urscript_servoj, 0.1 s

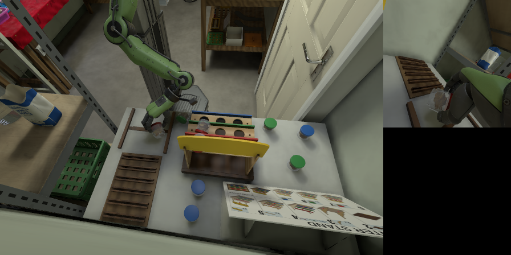R joints -12 45 79 -102 128, 215 -609 100, -17 -29 -94, -63 -71 33, 45, tips 15 16 124, 23 76 125, 7 76 125, -10 42 56. Torso joints 861. Base. Camera 511 -930 741, -21 48 -85, 95 32 -6
servoj([-0.2159, 0.7883, 1.3813, -1.7721, 2.2325])
rq_move(135)
set_thumb([0.015, 0.016, 0.124])
set_index([0.023, 0.076, 0.125])
set_middle([0.007, 0.076, 0.125])
set_ring([-0.010, 0.042, 0.056])
set_torso([0.861])
set_base([0.000, 0.000, 0.0000])

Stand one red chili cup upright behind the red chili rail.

servoj([-0.2313, 0.8153, 1.4587, -1.7785, 2.0955])
rq_move(173)
set_thumb([0.016, 0.028, 0.122])
set_index([0.023, 0.069, 0.124])
set_middle([0.007, 0.070, 0.124])
set_base([0.000, 0.000, 0.0004])
